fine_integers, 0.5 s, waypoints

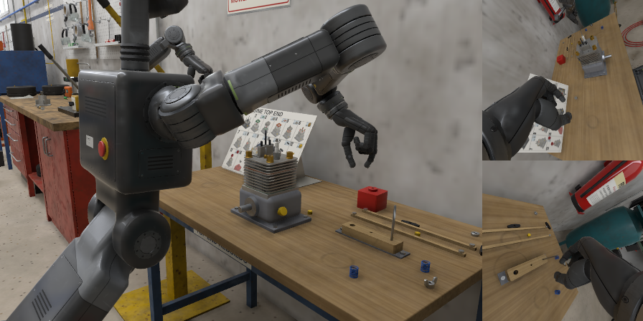R 486 -276 975, -14 -16 -98, 57 -82 5, 10, tips 15 29 124, 15 64 125, 6 44 74, -10 40 66, -22 39 60. L 410 364 1113, -1 -1 -100, -50 87 0, 15, tips 15 -26 124, 15 -68 125, 7 -43 74, -10 -40 66, -22 -39 60. Base. Camera -352 -892 1233, 58 78 -24, 80 -60 -1
48634,-27606,97474,28802,8908,-2777,982,1492,2888,12450,1545,6375,12510,645,4364,7434,-1001,3984,6581,-2152,3906,5951,40970,36426,111321,8077,-30284,52,1456,1533,-2603,12403,1534,-6775,12522,652,-4344,7402,-976,-4034,6599,-2166,-3892,5995,0,0,0

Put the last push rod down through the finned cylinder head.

50252,-37246,91610,30209,3809,-2014,909,1509,2919,12375,1536,6379,12514,642,4355,7434,-1006,3992,6572,-2084,3952,5910,41001,36362,111326,8075,-30289,43,1443,1562,-2621,12405,1527,-6758,12514,648,-4354,7423,-980,-4030,6551,-2147,-3895,6004,-8,-13,-3
